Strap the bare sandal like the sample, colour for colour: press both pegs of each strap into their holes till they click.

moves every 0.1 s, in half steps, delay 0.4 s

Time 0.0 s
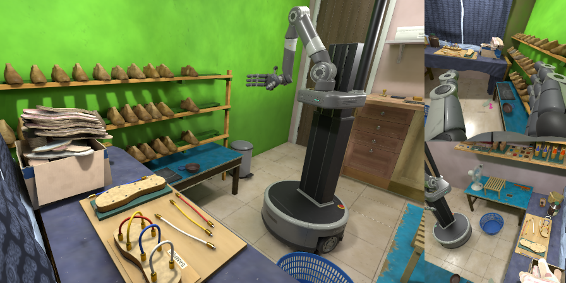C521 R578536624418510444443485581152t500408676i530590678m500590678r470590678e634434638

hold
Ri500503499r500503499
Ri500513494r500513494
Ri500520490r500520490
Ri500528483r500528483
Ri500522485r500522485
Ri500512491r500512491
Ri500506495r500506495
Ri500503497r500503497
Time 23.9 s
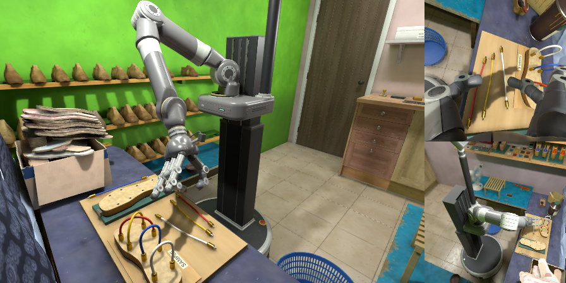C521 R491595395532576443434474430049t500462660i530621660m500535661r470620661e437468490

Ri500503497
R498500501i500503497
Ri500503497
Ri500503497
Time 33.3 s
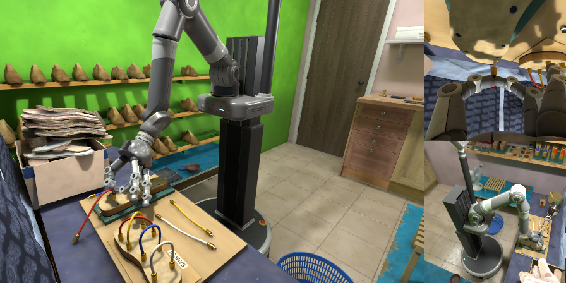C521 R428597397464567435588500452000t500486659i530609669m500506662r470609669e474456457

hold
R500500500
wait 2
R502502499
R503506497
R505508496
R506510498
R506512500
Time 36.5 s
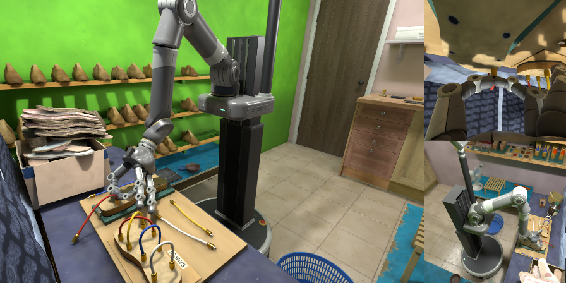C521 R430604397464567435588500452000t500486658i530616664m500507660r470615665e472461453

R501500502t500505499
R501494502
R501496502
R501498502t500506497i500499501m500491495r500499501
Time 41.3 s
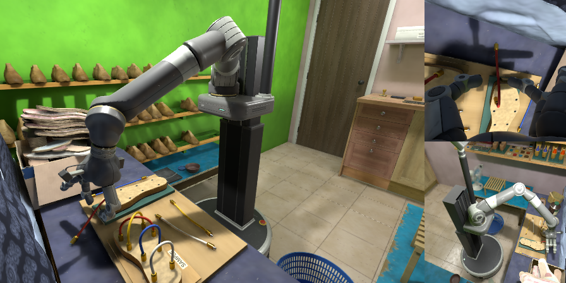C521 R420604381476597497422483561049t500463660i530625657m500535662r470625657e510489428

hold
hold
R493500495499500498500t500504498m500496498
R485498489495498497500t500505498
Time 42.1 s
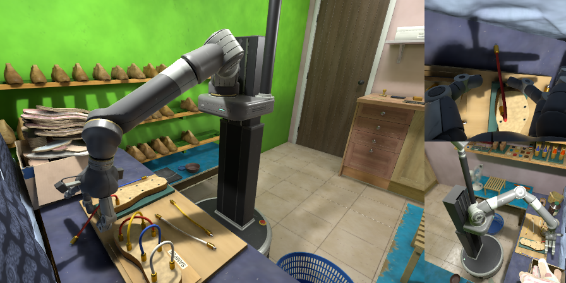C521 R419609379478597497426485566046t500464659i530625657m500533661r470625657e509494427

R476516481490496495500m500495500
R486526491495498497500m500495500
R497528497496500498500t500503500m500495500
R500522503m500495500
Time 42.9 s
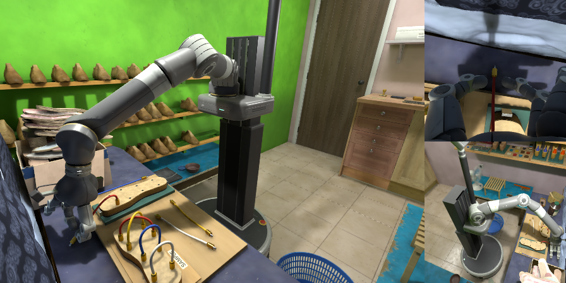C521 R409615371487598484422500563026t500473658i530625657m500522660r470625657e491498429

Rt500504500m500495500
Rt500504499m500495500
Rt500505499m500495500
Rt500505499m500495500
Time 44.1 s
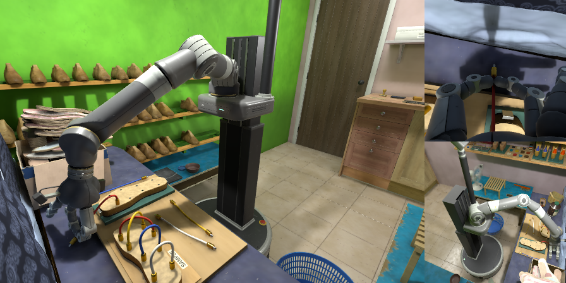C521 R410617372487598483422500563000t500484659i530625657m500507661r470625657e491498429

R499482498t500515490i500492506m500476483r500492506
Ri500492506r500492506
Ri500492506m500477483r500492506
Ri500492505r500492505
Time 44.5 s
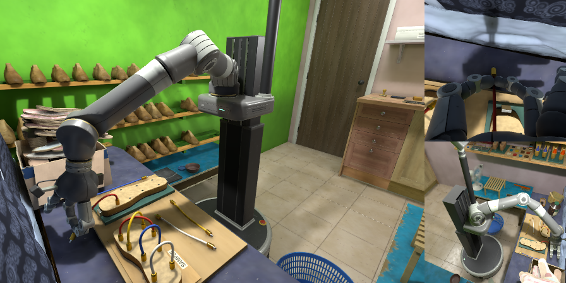C521 R410611371487598483422500563000t500486659i530622659m500507661r470622659e491495429

Ri500492505r500492505
Ri500492505r500492505
Ri500492505r500492505
Ri500492505r500492505
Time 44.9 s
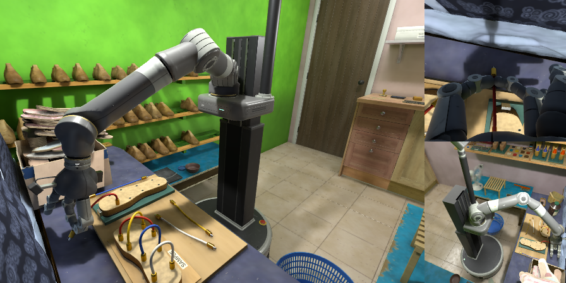C521 R410610371487598483422500563000t500486659i530612667m500506661r470612667e492494430

R500498500i500492504r500492504
R498486501
R500472503500502500500
R504452510499510498500i500497501r500498501
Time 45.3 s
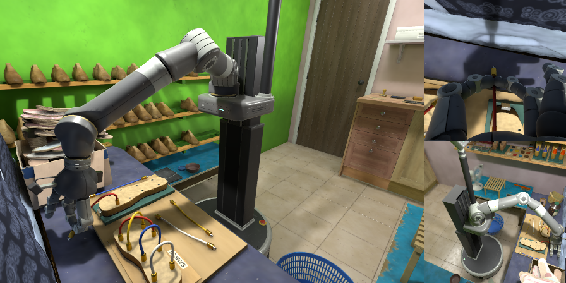C521 R410610371487598483422500563000t500486659i530603672m500506661r470603673e491494430

R506440519495520497500e527456506
R508440527490532495500
R509450532488546492500r500499500
R511464533485554492500
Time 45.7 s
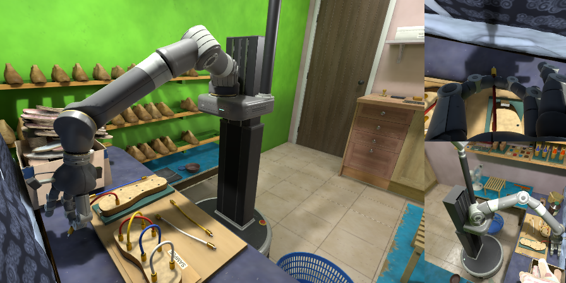C521 R410605372486598483423500564000t500486659i530596676m500506661r470596676e492492430

R509474535484558490500
R511482533482558489500
R508488533484558488500
R509492532484558488500e528488502
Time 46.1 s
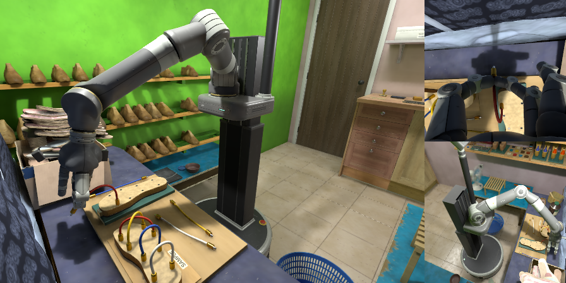C521 R411593378485597479445510583000t500486659i530594676m500506661r470595676e498482432

R509494532484556488500e528490502
R511498530482556486500
R509498532481556485500
R509498532481556485500
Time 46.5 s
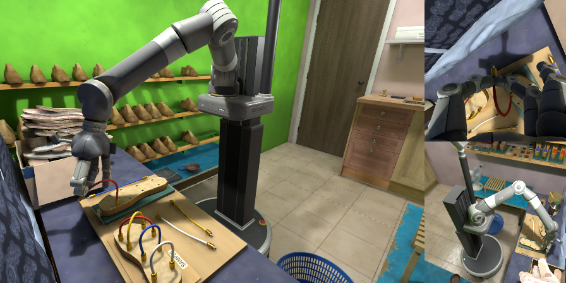C521 R413590385483595473488525596000t500486659i530594676m500506661r470594676e504475434

R509500532480556483500
R509502532480554483500
R509500532480554483500
R509500532480554480500e510492502
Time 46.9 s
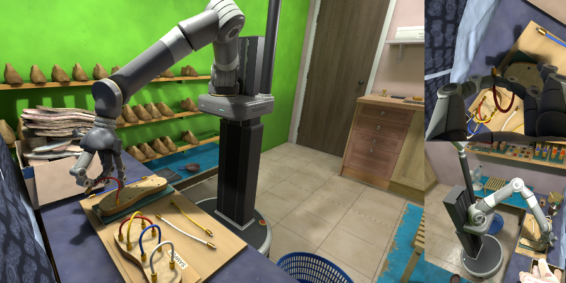C521 R415589392480593468533537587000t500486659i530594676m500506661r470594676e509472435

R509502532479554479500
R508504530479554479500
R508506530479552479500
R508506530477552477500
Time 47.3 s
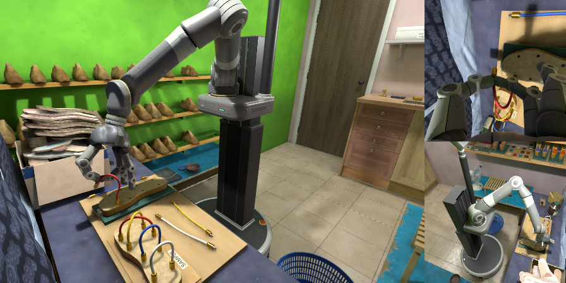C521 R418589399478590462570542558000t500486659i530594676m500506661r470594676e512468436

R509506532477552477500
R509508532476550476500
R509510532478550474500e488496505
R508514533478548474500
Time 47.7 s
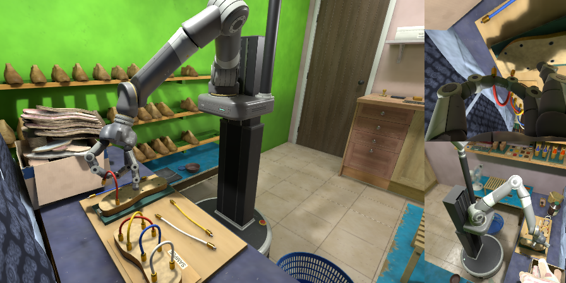C521 R419590405476587457592534517000t500486659i530594676m500506661r470594676e512466437

R511518530479544476500
R507522526484532482500
R504524520491520489500
R502520511496510495500
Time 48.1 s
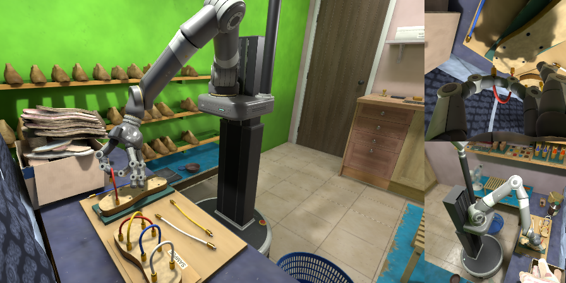C521 R421592412474583452595515474000t500486659i530594676m500506661r470594676e510464439

R501512502
R500506500
R500502500
hold
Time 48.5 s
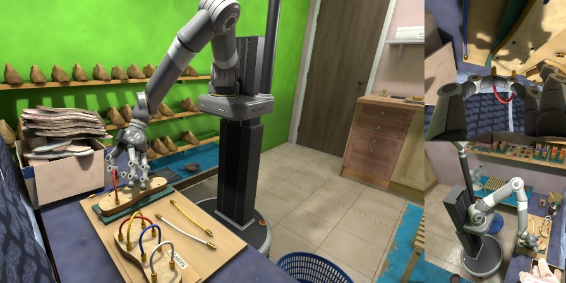C521 R423596417472581449588500452000t500486659i530594676m500506661r470594676e506466438

hold
hold
R503502500
R504506502
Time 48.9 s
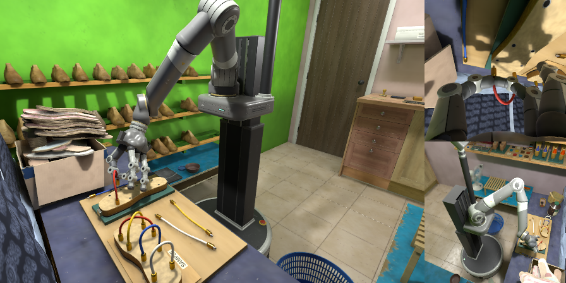C521 R423598417472581449588500452000t500486659i530594676m500506661r470594676e505467437

R507508502
R510510502
R508512501
R506512500
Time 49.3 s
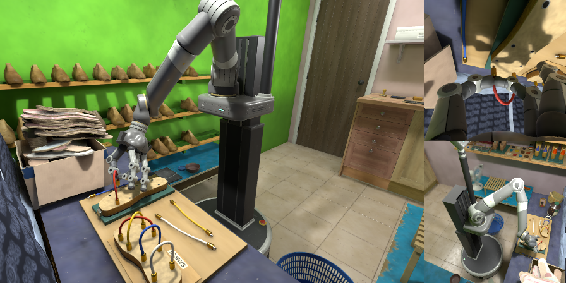C521 R423598417472581449588500452000t500486659i530594676m500506661r470594676e506467437

R500512500
R497512500
R497510500
R499510498
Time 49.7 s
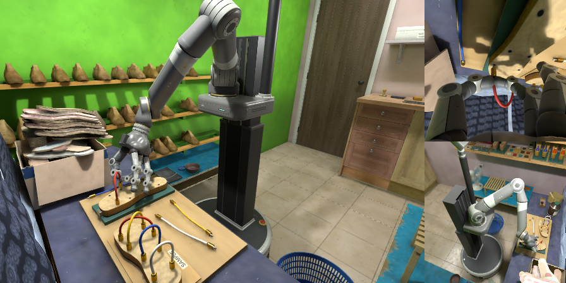C521 R425600418472581449588500452000t500486659i530594676m500506661r470594676e506469436

hold
R502508499
hold
hold
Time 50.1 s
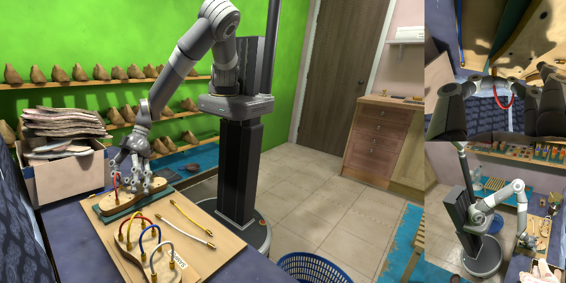C521 R424602418472581449588500452000t500486659i530594676m500506661r470594676e506471435

hold
R500512497
R500518497e501520489
R500520497m500477484
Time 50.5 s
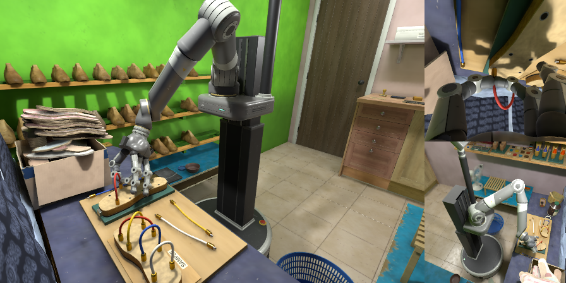C521 R424602418472581449588500452000t500486659i530594676m500506661r470594676e506471435

R502524496
R500528494
R500530494
R502526499
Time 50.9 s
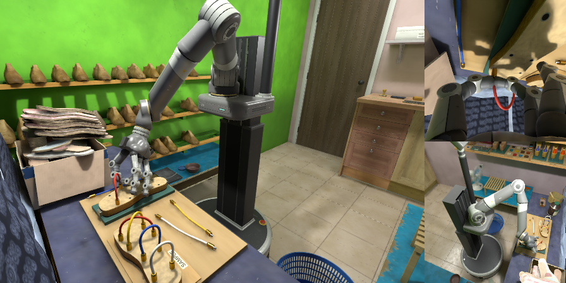C521 R424603418471581449588500452000t500486658i530594676m500506660r470594676e506472435

R502526499
R502518499
R503508500
R503500500
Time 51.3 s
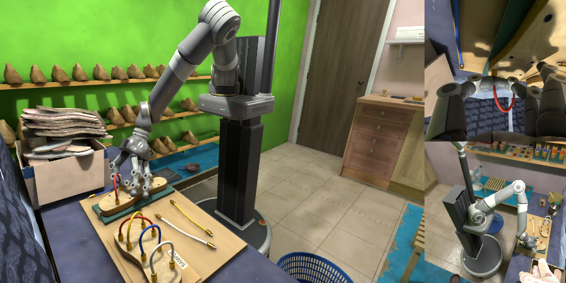C521 R424604417471581448588500452000t500486657i530594676m500507660r470594676e506474434

R503494503
hold
hold
hold
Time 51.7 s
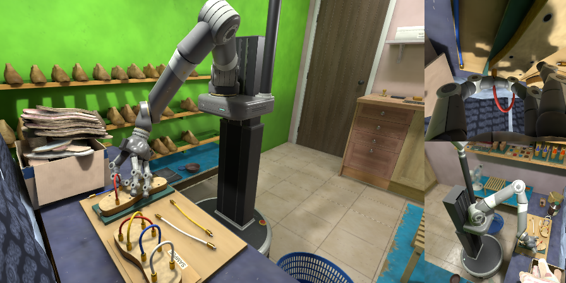C521 R424604417472581449588500452000t500486658i530594676m500507660r470594676e506473434

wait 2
R501498502t500512493i500503499m500481487r500503499
Rt500498497i500514493m500500495r500514493
R500498500t500483501i500523486m500521500r500521488
R501496502t500476503i500522486m500526501r500516490
R504492507t500478503i500516489m500527502r500516489
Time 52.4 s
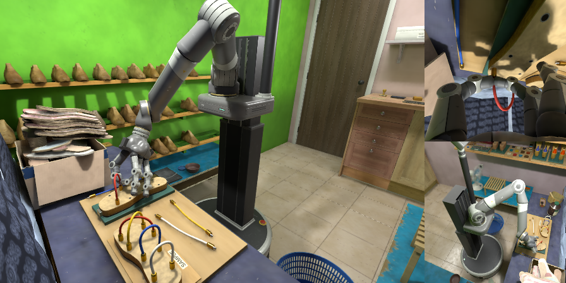C521 R425603417472581449588500452000t500486658i530594676m500506661r470594676e506472435

R506486513t500487501i500510492m500515501r500513490
R510470518497502500500t500495500i500505495e511476512
R513452521493504501500t500499499e516462521
R512430516489506502500r500501499e516442534
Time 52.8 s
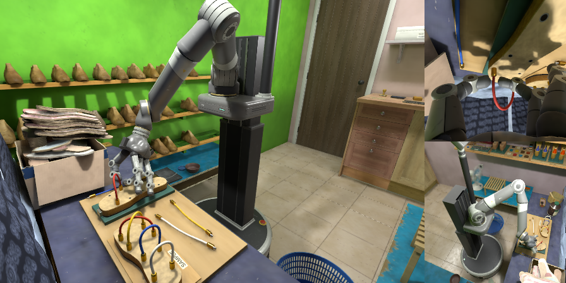C521 R425603418472581449588500452023t500474659i530614665m500521661r470612667e506471435

R511412506486504502500i500503497e520428547
R516410497486494505500i500503497e521428551
R526420490489480509500i500503497e518436551
R529440488499460517500i500506495e509452540
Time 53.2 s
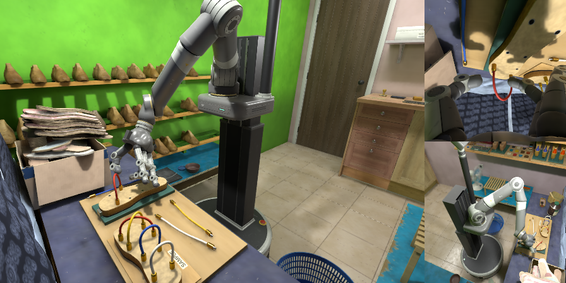C521 R427596421471580447587499451050t500462660i530620661m500535661r470624657e508466438

R529460488508444525500i500507494e500470527
R525476492512436529500e493482517
R520484493514434531500
R516490494512434532500
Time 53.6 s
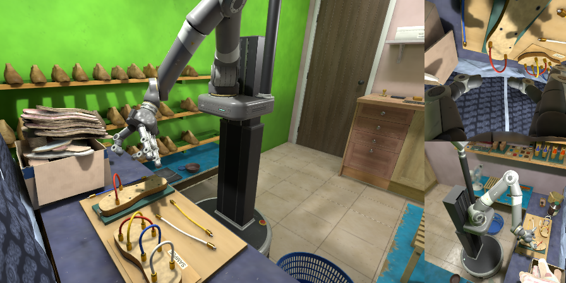C521 R431577421471573438590499456050t500462659i530618663m500535661r470624657e512450449

R513492494511436533500
R516494494509434532500
R516494494509434532500
R514496495508434530500
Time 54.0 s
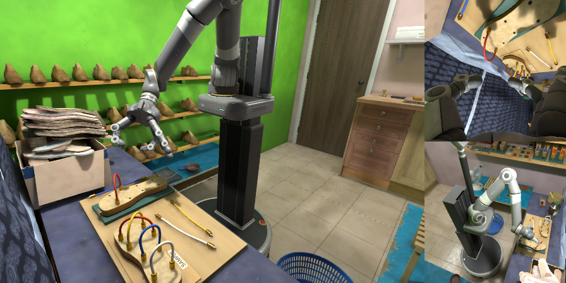C521 R437571419485574434598521501050t500462659i530624657m500536661r470625657e512445453

R516496494506434532500
R513496494505434530500e488496505
R514498495504434529500e489498502
R513498494504432529500e488498505
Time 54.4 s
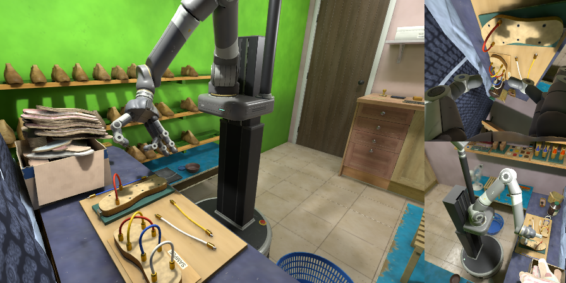C521 R441569418499577436576542549050t500462659i530625657m500536661r470625657e509443456

R512498495502432530500e488496508
R512498495500432527500e488496508
R513498494500432524500e488498505
R512498495500432524500
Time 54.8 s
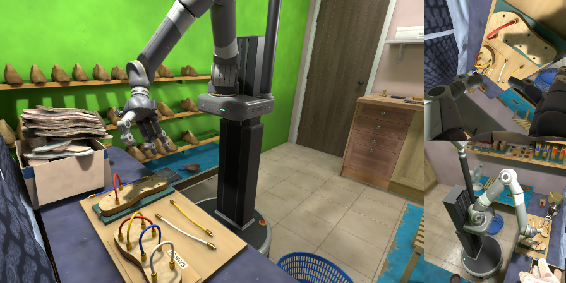C521 R444568417511581442531552579050t500462659i530625657m500536661r470625657e506442457

R513498494500430524500
R513500494500430524500
R512500495499430523500
R513500494497430521500
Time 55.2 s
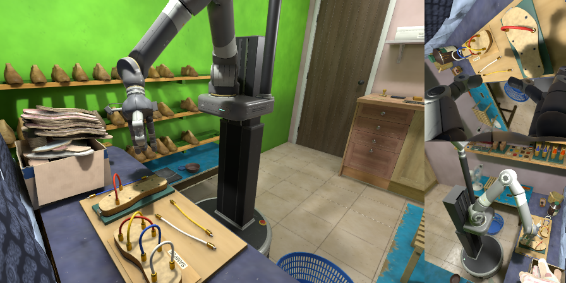C521 R447568416522585452475552581050t500462659i530625657m500536661r470625657e503441459

R513500494497430518500e497502497
R512500492498430515500e499506493
R512500492498428515500
R513500494498428515500
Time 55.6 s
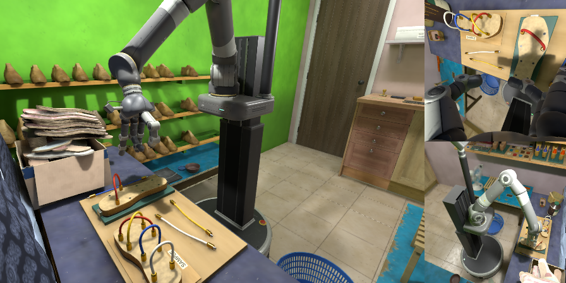C521 R450568415528589465428544554050t500462659i530625657m500536661r470625657e502441460

R513500497499428514500
R513500494501428513500
R513500491499428511500
R513502494499426508500e505506490
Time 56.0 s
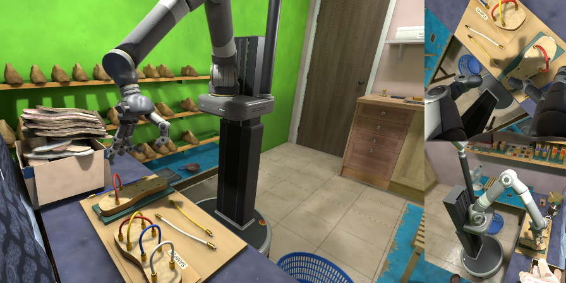C521 R453568413531593480406533505050t500462659i530625657m500536661r470625657e501441460

R514502495502426506500e507508486
R516502494502426506500e506508489
R513504494502426506500e509506492
R514504495503428503500e509506492
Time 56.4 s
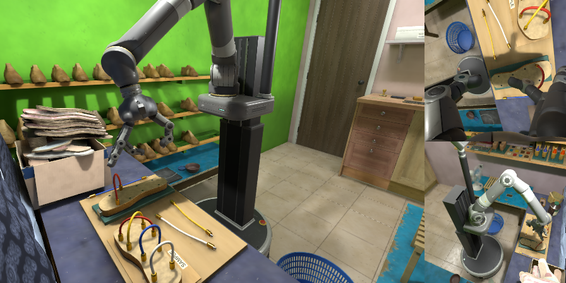C521 R456568412528596496415523452050t500462659i530625657m500536661r470625657e501441459

R514504495504428502500
R514504495507426499500
R513504494509426498500
R514506495509426498500
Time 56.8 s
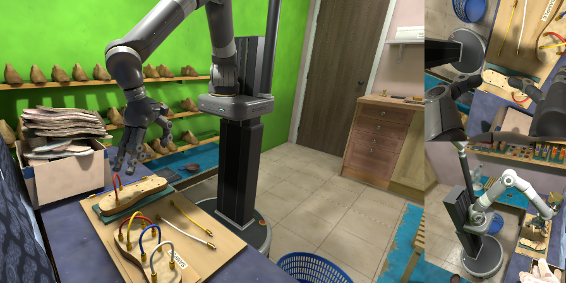C521 R459569412521597511454520414050t500462659i530625657m500536661r470625657e503443457

R514506495509426498500
R516506497513428497500e519512486
R516508497514428495500e522514483
R516510494516428494500
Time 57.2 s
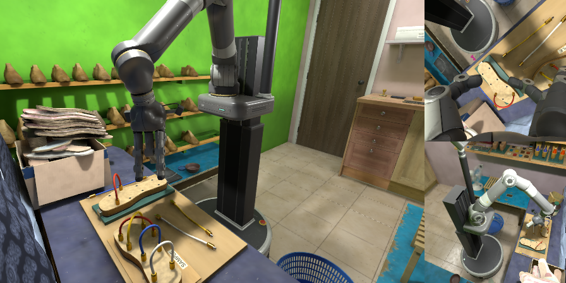C521 R462570411511596525508524403050t500462659i530625657m500536661r470625657e504444455

R516512494517428493500
R514512495521428490500
R514512495522428492500
R514514495523430490500
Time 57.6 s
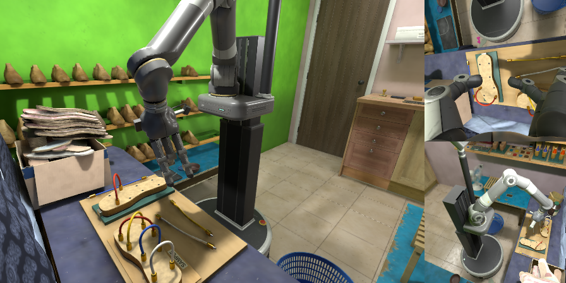C521 R465571410497593536559531426050t500462659i530625657m500536661r470625657e507447453

R516518497525432489500
R514520495528432489500e527520482
R514520495526438490500
R511512498516462494500
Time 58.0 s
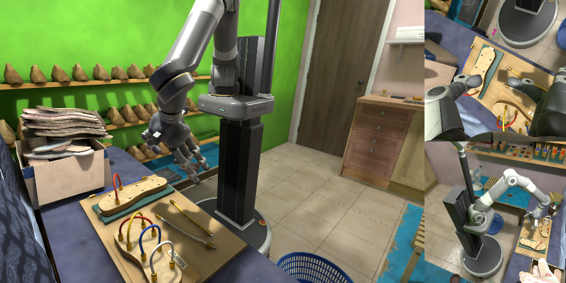C521 R468574409480588543591533474050t500462659i530625657m500536661r470625657e510450449

hold
R498500501
hold
R502504499503496500500
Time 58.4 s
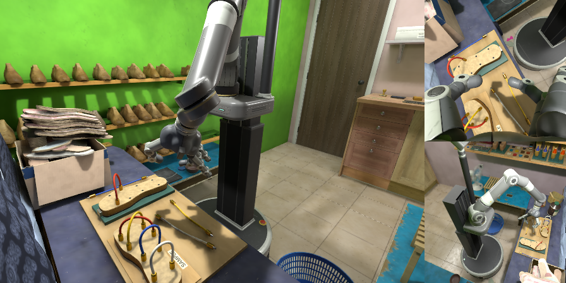C521 R471578408464581546593524529050t500462659i530625657m500536661r470625657e515454446

R509520498514472495500
R517540495526450490500
R520562493529452491500
R520580493525464492500
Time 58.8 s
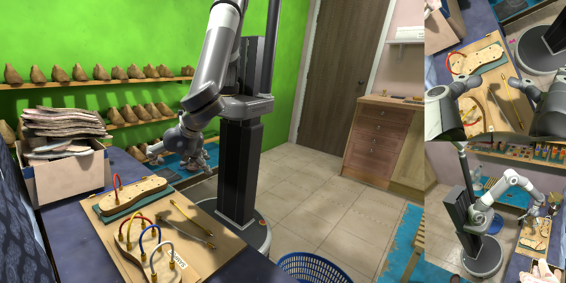C521 R471578408462581546591523534050t500462659i530625657m500536661r470625657e516454445

R513592497517480493500
R509594498510492496500
R503574500506498498500
R500546500503500497500
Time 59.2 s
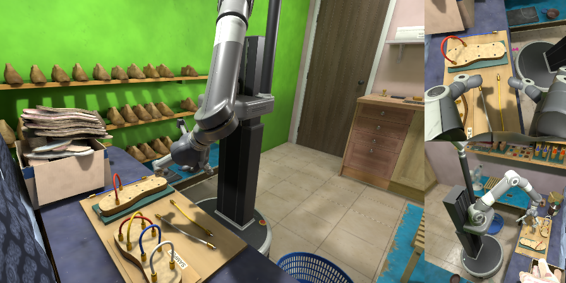C521 R474587407453575546578510562050t500462659i530625657m500536661r470625657e518461440

R500520500
hold
hold
hold
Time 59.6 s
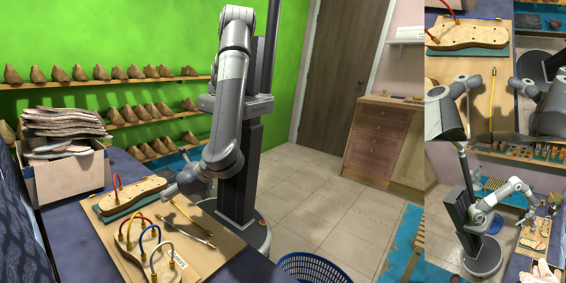C521 R476606407451572550572500569050t500462659i530625657m500536661r470625657e519478432

hold
R497506503t500505499m500495499
R494516505499502498500
R489526509497504497500
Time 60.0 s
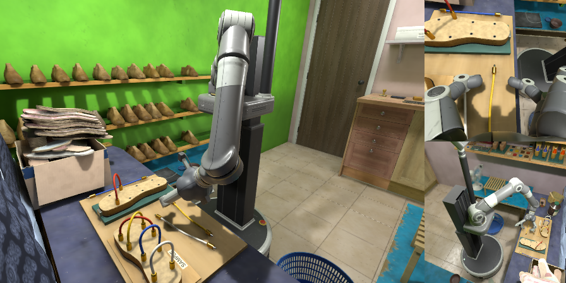C521 R476608407452572550572500569050t500462659i530625657m500536661r470625657e518480431

R487532509t500502499m500494499e495518494
R489532509499502498500t500505499m500494499
R494526505t500507500
R497516503t500505500m500495500
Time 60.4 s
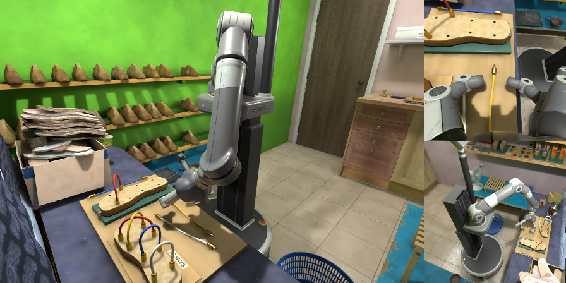C521 R475611407453573550573500568042t500466659i530625657m500532661r470625657e517480430

R498508501t500504500m500495500
Rt500503500m500495500
Rm500495500
R500500500t500503499m500495500
